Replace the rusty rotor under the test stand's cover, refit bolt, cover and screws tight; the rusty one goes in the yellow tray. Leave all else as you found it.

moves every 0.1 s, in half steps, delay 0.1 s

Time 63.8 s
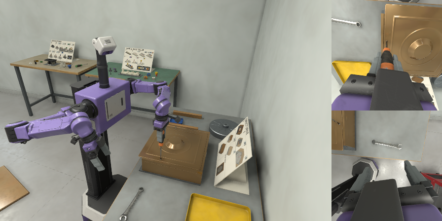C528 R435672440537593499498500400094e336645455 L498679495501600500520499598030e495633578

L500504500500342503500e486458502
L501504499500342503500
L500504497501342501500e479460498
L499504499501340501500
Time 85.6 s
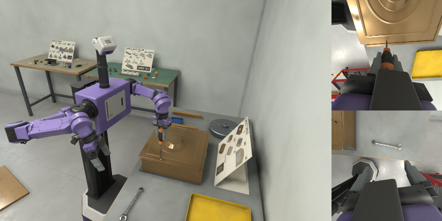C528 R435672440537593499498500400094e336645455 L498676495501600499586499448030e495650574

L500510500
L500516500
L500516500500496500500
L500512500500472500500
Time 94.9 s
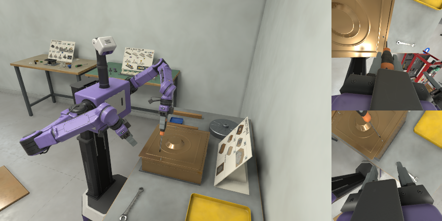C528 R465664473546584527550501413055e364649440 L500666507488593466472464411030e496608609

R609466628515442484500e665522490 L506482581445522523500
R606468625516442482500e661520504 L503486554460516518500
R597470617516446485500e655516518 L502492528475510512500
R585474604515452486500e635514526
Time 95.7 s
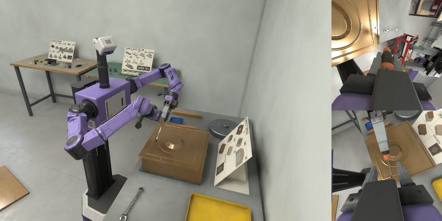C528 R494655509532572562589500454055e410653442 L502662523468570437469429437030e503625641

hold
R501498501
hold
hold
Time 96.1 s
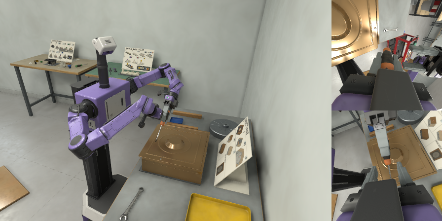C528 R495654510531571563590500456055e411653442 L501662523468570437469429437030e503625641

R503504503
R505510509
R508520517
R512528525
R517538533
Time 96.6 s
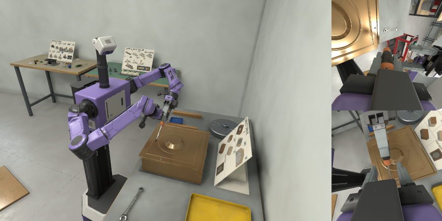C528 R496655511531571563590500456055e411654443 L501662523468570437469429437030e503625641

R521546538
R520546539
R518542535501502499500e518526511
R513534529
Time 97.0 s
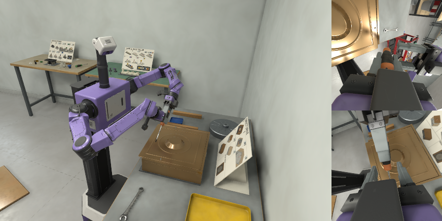C528 R499662517531571563590500456055e414656444 L502662523468570437469429437030e503625641

R509524522
R505514512
hold
hold
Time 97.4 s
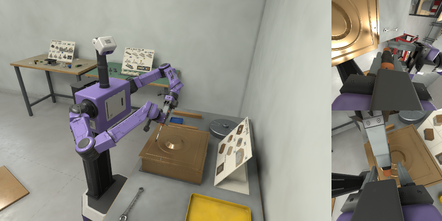C528 R500666521532570563589500455055e416659445 L502662523468570437469429437030e503625641

R501500501500500500460
R500498500500500500460
R500498500500500500460
R500498500500500500472
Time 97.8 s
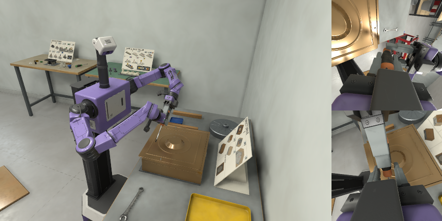C528 R501667521532570563589500455028e416659446 L502662523468570437469429437030e503625641

hold
R500500500
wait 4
L499498501500500500530
hold
hold
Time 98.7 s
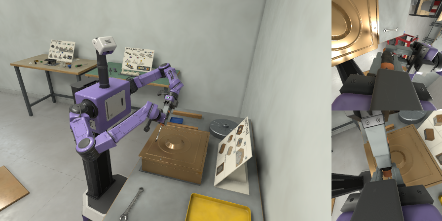C528 R501667521532570563589500455027e416659446 L502662523468570437469429437038e503625641

L500500500
L501496504
L507486513
L513472526
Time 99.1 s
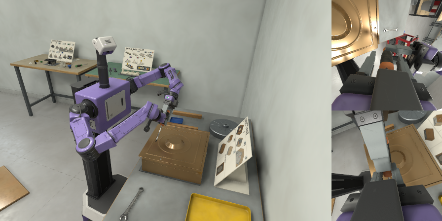C528 R501667521532570563589500455027e416659446 L502662524468570437469429437060e503625641

L520456539
L525446548
L527438554
R499504496499504501500 L526442552e487502533
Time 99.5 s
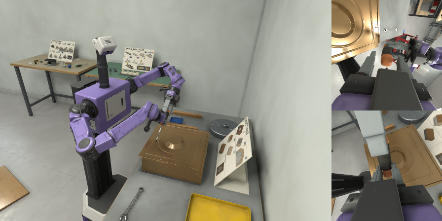C528 R501667521532570563589500455027e416659446 L505654531468570436469429437060e500624646

R498514489496510504500 L522450545
R496532471493520510500 L517470539501502499534
R493552454488534516500 L513488537504504496500
R489574434483548523500e463490483 L512506549507506490500
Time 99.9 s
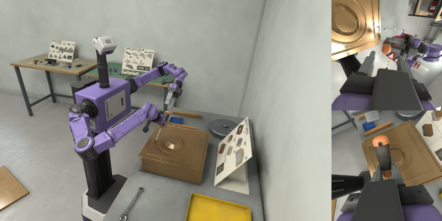C528 R500671518534574558585502447027e414658444 L508648538468571437468429437092e499624650

R486592420479560530500e458490481 L514520571512508484500
R481600409479568536500e461494484 L520530599515510475500
R479600400480574540500 L526538626520510468500
R475590396484576542500 L529544644521512464500
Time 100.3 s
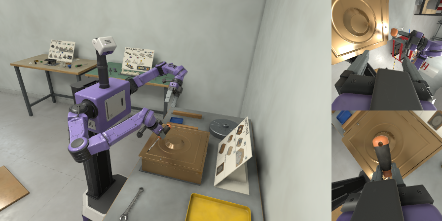C528 R499684506537584540565507424027e409657442 L511651548473577442459436435094e496626655

R472574390487576542500 L530548651523514463500
R472566390491574543500e483484494 L532548653524514461500
R471564394495572542500e489494497 L532548653523514460500
R473580408500568541500 L533548654523514460500
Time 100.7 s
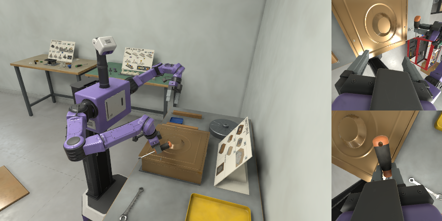C528 R495696489529594520527512405027e405655440 L515658572486587453443454432094e489632669

R476602427503562538500 L533548654522514458500
R482622448503554533500 L533548654519514458500
R487636465505544526500e512540508 L534546653519514458500
R492638480503532519500e514546509 L533544646517514460500
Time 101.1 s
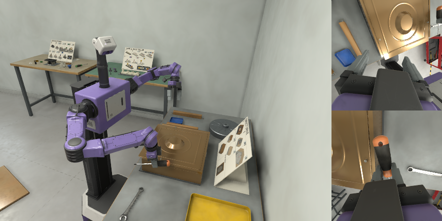C528 R492712478514598514491515402027e405656440 L520666596503593462430475433094e478645681

R493630490502520511500e508550509 L531540634517512463500e419592536
R495610494503512506500e509546510 L524532611514510468500
R496586498 L518524584511508476500
R499560499500502500500 L510516556506504483500
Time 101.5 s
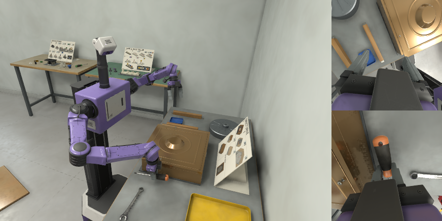C528 R491732476509599514479516404027e407663442 L524671616519593468423494437094e466660687

R500538500 L507510531
hold
hold
R500502500
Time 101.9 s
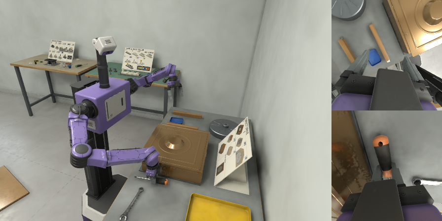C528 R491738476509599514478516404027e407667443 L526673621524592470422500438094e461665688

R500502500
hold
hold
R500502500500500500528
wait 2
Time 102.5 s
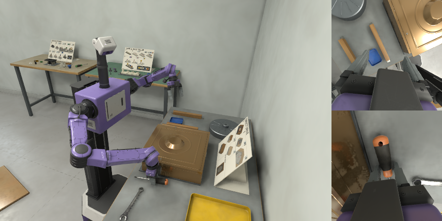C528 R491738476510599514478516404055e407667443 L526673621524593470422500437094e461665688

hold
R499492499
R499472499
R500442500
R500412500e492466491
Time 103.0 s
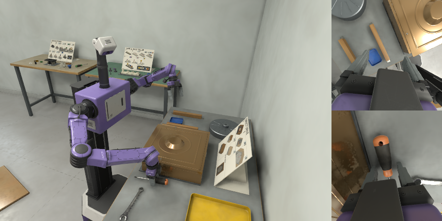C528 R491737476509599514478516404055e407666443 L526673621524593470422500437094e461665688

R500402500e496464493
R500408500e497466494
R499424499500500500539e499472496
R497440497
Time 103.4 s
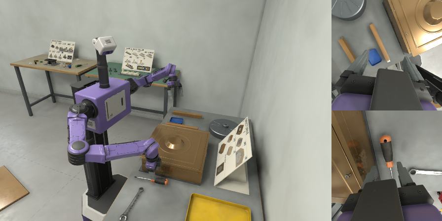C528 R490724476510599514478516404055e406661441 L526673621524593470422500437094e461665688

R489440494499498499500
R483422491497496494500
R468408480495494491500
R450404470492494488500e431468484
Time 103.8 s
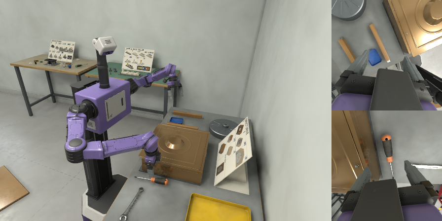C528 R489713475511599513479515403094e404656440 L526673621523593470422500437094e461665688

R427414453491492490500
R404434439489492488500
R388448429491492487500
R376458424491492487500
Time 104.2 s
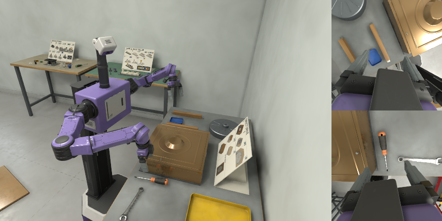C528 R478698467518598508484511402094e385651437 L526673621523593470422500437094e461665688

R373454424489490485500
R374444425489490485500
R379432427489490485500
R381422427489490485500
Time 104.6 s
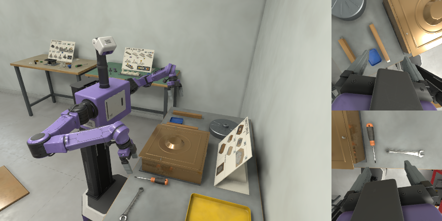C528 R461692456525597505489508401094e365650439 L526673621523593470422500438094e461665688

R388418431489492485500e377504564
R398422439491492487500e397506562
R416434450492494488500e420506552
R437450460495494491500e443508539 L500500500
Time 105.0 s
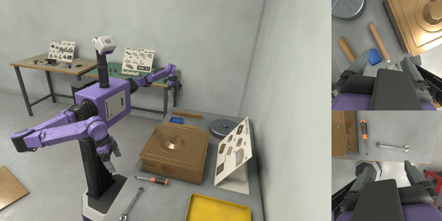C528 R443679445533594501494503400094e344650448 L526673621524593470422500437094e461665688

R459468473e465506524
R478482485497498497500e482502513
R490494493
hold
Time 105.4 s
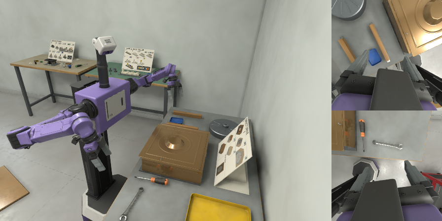C528 R435673440537593499497501400094e337651454 L525673621524593470422500437094e461665688

hold
hold
B499500500
B493500502
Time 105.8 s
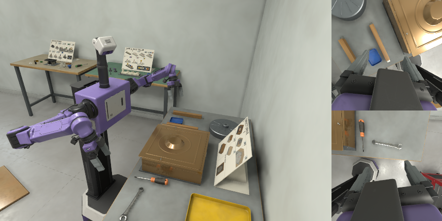C528 R435673440538593499497500400094e337651454 L525673621524593470422500437094e461665688

B481500505
B468500507
B456500509
B447500511
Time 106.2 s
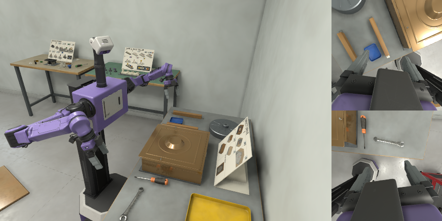C528 R430673445537593500499500400094e332651456 L517673628524593471423500436094e452665692

B440499514
B437499515
B437499515
B440500514
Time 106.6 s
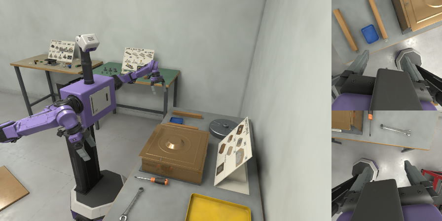C528 R411673457538593501503500400094e315651464 L490673644525593472426500433094e425665705

B447500514
B456500512
R506502497 B468500510
B481500505
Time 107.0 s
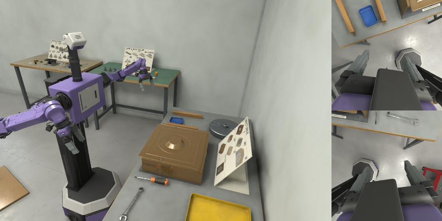C528 R394672468538593503507500400094e296651472 L466673658527592473429500430094e395665717

hold
hold
hold
hold
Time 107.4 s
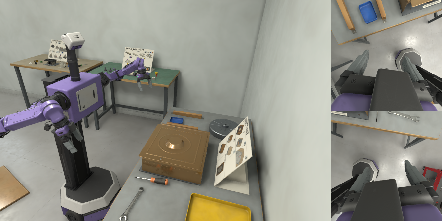C528 R394673468537593503508500400094e295651472 L465673658526593473429500430094e394665718

hold
hold
hold
hold
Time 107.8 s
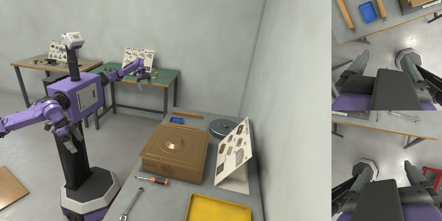C528 R394673469538593503508500400094e295651472 L465673659527592473429500430094e393665718

hold
L500500497
L500500492497500500500
L504500480496502501500
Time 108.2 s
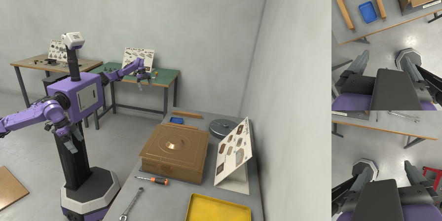C528 R394673468538593503508500400094e295651472 L465673658527593473429500430094e393665718

L507498469491502502500
L509498459489502502500e510480502
L511498447484502504500e513476502
L513498437481504503500e517472501
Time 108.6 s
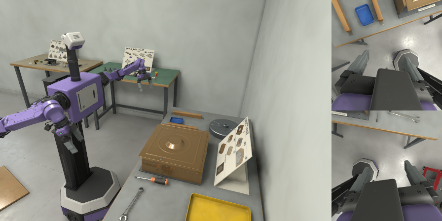C528 R394673468537593503508500400094e295651472 L466673653525591468428496430094e395663718

L515498424477504502500e524470497
L519498414474504502500e529470496
L521496405472504502500e531466493
L523496395467504503500
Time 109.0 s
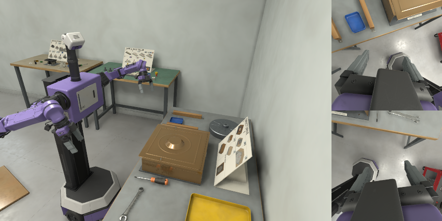C528 R394673468537593503508500400094e295651472 L469673642523588458427487433094e399659717

L523494384464504503500
L525496377462504503500
L527494370459504500500
L529496363456502500500
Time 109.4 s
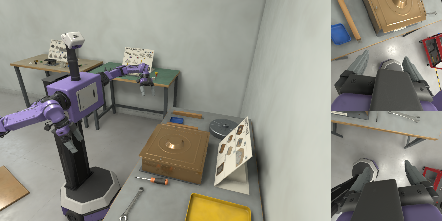C528 R394673468538593503508500400094e295651472 L472672624520579442426473438094e405652715

L530496358455500498500e561470469
L529494357452498498500e564478463
L527494355449498498500
L526494354446496498500
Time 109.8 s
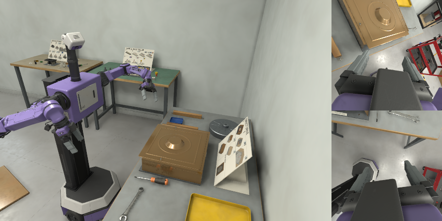C528 R394673468537593503508500400094e295651472 L477672602520563425426460446094e415646711

L525498355445494496500
L522498361443490498500
L517500368443488498500
L514502376442484499500
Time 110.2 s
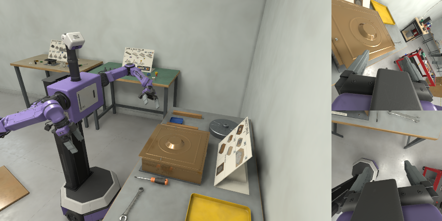C528 R394673468537593503508500400094e295651472 L481671579523539411427447457094e426644702

L511506384442482502500
L507510396443478503500
L503514408443476506500
L499520422444472508500
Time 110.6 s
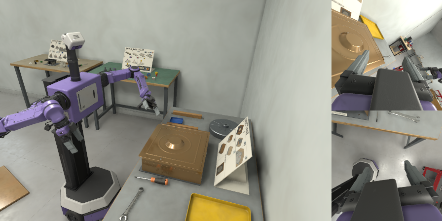C528 R394673468537593503508500400094e295651472 L483672561532511406431435469094e437647691

L496526436447468510500
L492532447450466513500
L489540458453464516500e531560415
L484548471455462519500e523562416
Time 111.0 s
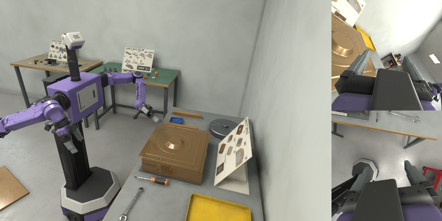C528 R394673468537593503508500400094e295651472 L483676550547488412439424478094e444655678

L481554482458462522500e518558416
L476560492462462527500e509564421
L475566499465462527500e503564424
L469572504469462528500e498564426
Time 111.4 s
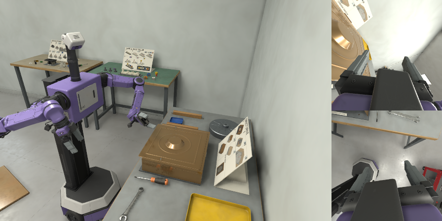C528 R394673468537593503508500400094e295651472 L480686547567476430454412486094e448666663

L464574508473462530500e492564429
L461576514476464533500e487560433
L458576517479466533500e484556438
L457576518480468532500e481554444
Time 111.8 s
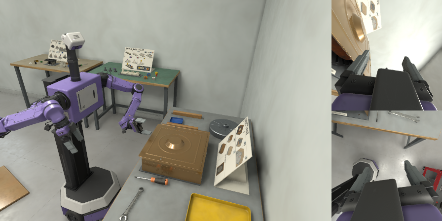C528 R394673468537593503508500400094e295651472 L475696548581479446469405491094e447674655

L454572518485470530500e480548448
L455568516487472528500e479544454
L457562515489476526500e482536460
L460556515492480524500e482532465
